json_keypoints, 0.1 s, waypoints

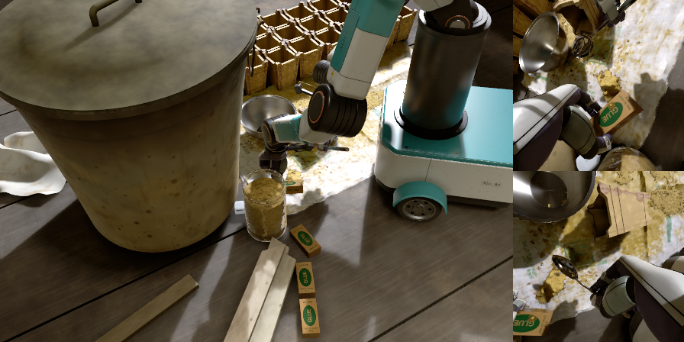R 287 48 99, 3 74 -67, -19 -65 -73, 0, tips 15 41 121, 23 54 121, 6 55 122, -8 29 64, -17 31 56. L 399 181 53, -1 48 -88, -23 85 47, 36, tips 15 -19 122, 24 -71 123, 6 -71 122, -8 -28 65, -16 -31 57. Camera 183 1193 1204, 18 -67 -72, -98 -22 -4
{"right": {"points": [283.1, -41.0, 179.1, 289.0, 54.6, 106.1, 285.2, 41.5, 91.4], "thumb": [14.9, 41.3, 120.6], "index": [23.2, 53.8, 120.9], "middle": [5.7, 55.2, 122.2], "ring": [-7.9, 29.0, 64.0], "little": [-17.2, 30.9, 56.3]}, "left": {"points": [399.7, 123.9, 158.7, 392.5, 205.4, 66.5, 405.4, 157.2, 40.2], "thumb": [15.2, -19.4, 121.5], "index": [23.8, -70.7, 123.1], "middle": [6.5, -71.1, 122.5], "ring": [-7.7, -28.2, 65.0], "little": [-16.3, -30.9, 56.7]}}

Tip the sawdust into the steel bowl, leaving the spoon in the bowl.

{"right": {"points": [285.3, -26.2, 133.3, 291.6, 65.8, 55.8, 288.0, 52.0, 41.7], "thumb": [17.1, 51.1, 116.7], "index": [22.6, 48.3, 119.8], "middle": [5.4, 51.5, 120.1], "ring": [-8.2, 29.2, 63.1], "little": [-16.0, 31.2, 56.9]}, "left": {"points": [392.1, 139.7, 152.7, 400.4, 211.6, 54.5, 404.7, 173.2, 36.2], "thumb": [16.4, -29.9, 119.5], "index": [22.8, -62.7, 121.9], "middle": [6.3, -66.8, 121.4], "ring": [-7.9, -28.3, 63.2], "little": [-15.7, -31.0, 57.5]}}
